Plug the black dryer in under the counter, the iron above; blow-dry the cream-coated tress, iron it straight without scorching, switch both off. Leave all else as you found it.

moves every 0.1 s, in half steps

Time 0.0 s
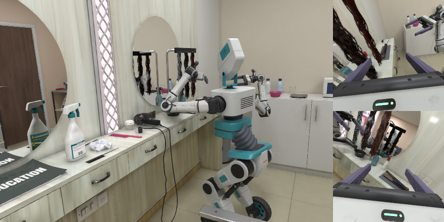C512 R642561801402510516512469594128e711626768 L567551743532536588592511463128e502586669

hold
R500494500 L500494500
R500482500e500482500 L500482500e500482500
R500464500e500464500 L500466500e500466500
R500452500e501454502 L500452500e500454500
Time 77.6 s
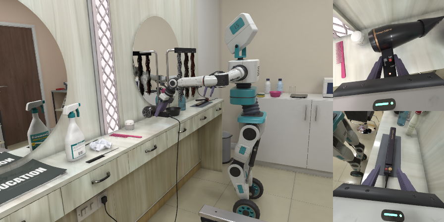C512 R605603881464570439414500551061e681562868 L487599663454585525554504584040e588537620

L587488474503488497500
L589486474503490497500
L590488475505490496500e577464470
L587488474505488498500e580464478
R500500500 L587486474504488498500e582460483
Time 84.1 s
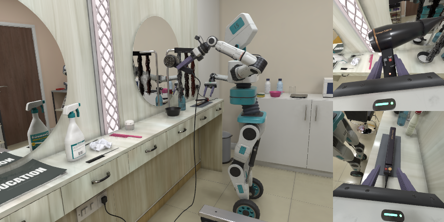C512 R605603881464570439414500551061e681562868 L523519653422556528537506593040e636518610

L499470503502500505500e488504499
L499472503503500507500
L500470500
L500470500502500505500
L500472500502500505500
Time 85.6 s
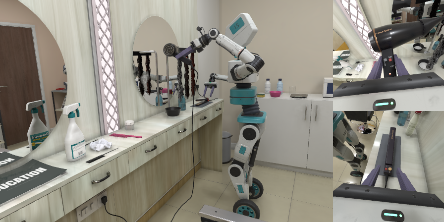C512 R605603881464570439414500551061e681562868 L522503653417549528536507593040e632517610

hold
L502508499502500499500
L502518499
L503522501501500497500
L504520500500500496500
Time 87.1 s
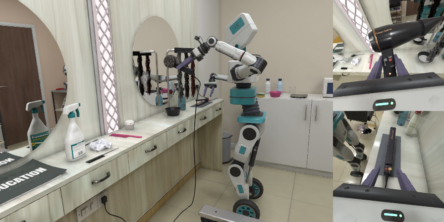C512 R605603881464570439414500551061e681562868 L523521653423557527536506593040e636519610

L504522498501500497500
L504522500500502496500
L503524501
L503524501501500497500
L504524500500498496500
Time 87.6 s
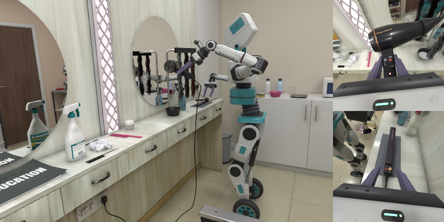C512 R605603881464570439414500551061e681562868 L523528653425560527537505593040e638519610

L504522500
L503524501499500498500
L502524499500502496500
L502526499500500496500
L503524501501500497500
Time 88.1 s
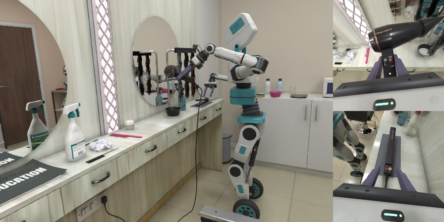C512 R605603881464570439414500551061e681562868 L524536653428564526537504593040e638519610

L504524500501500497500e500508500
L504524500500500496500
L503526501500500496500
L503526501500500496500
L503526501
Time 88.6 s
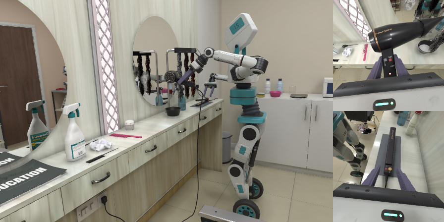C512 R605603881464570439414500551061e681562868 L524544653431568525537503593040e638520610

L502524499499500498500
L502524499498500496500
L503526501500500496500
L503526501501500497500
L504524500501500497500
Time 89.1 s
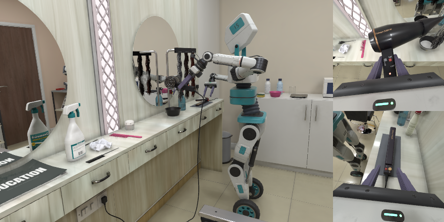C512 R605603881464570439414500551061e681562868 L524552652434571524537503593040e638519610

L504524500500500496500
L503526501500500496500
L503526501501500497500
L503524501501500497500
L504524498500500496500
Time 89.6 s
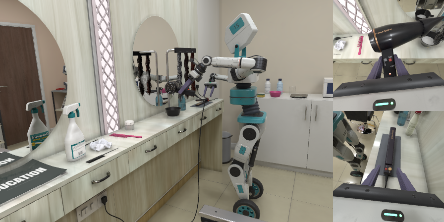C512 R605603881464570439414500551061e681562868 L525560652437574523538502593040e637518610

L502524499500500496500
L503524501501500497500
L503524501501500497500
L503524501498500496500
L503522501498500496500
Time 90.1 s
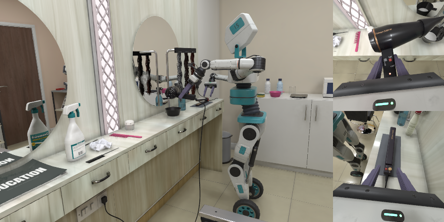C512 R605603881464570439414500551061e681562868 L525568652441578522538502593040e635517610

L503522501501500497500
L503522501501500497500e493508499
L502522499501500497500
L500522500501500497500
L503524501501500497500
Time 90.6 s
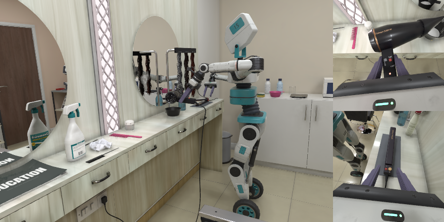C512 R605603881464570439414500551061e681562868 L526575652444580522538501593040e633518610

L503522501501500497500
L503520501500500496500
L502520499
L503522501499500498500
L503520501499500498500
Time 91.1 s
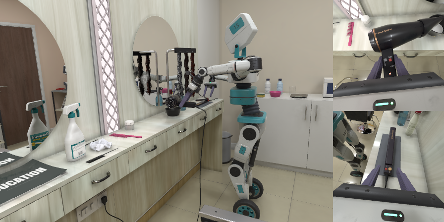C512 R605603881464570439414500551061e681562868 L526583652448583521538501593040e630518610

L503520501501500497500
L502520499501500497500
L501520502501500497500
L501520502501500497500
L503520501501502497500
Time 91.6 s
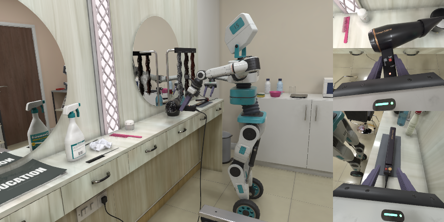C512 R605603881464570439414500551061e681562868 L526589652451585520538500593040e627518610

L502520499501500497500
L502520499498500496500
L503518501
L501508502502500499500
hold
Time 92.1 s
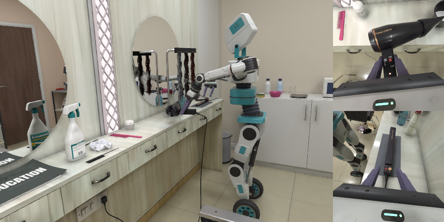C512 R605603881464570439414500551061e681562868 L526595652454587519538500592040e624518610

hold
L501496502
hold
hold
hold
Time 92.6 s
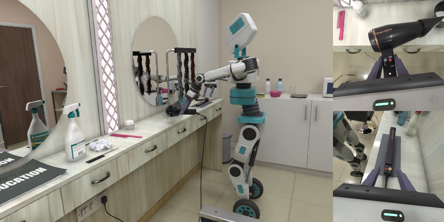C512 R605603881464570439414500551061e681562868 L526595652454587519538499592040e624518610

hold
hold
L500494500
L500486500502500504500
L500476500
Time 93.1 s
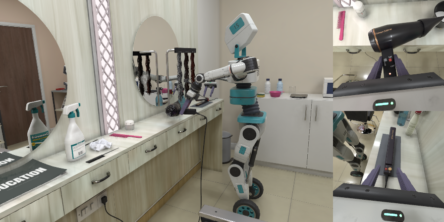C512 R605603881464570439414500551061e681562868 L526594652454587519538500592040e625518610

L501470502502500505500
L501472502502500505500
L501472502502500505500
L500472500502500505500e511508500
L500472500502500505500
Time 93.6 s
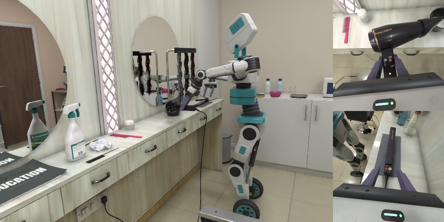C512 R605603881464570439414500551061e681562868 L526587652451585520538501592040e628518610

L501472502504500505500
L501472502504500505500
L498472501502500505500
L498470501502500505500
L500470500503500507500
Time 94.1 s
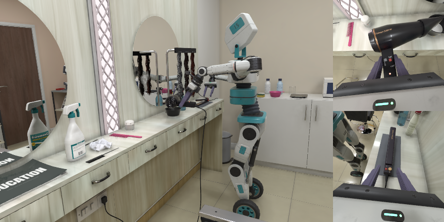C512 R605603881464570439414500551061e681562868 L526581652448582521538501592040e631518610

L500470500
L501470502502500505500
L498470501502498505500
L500470500503498507500
L500468500503500507500
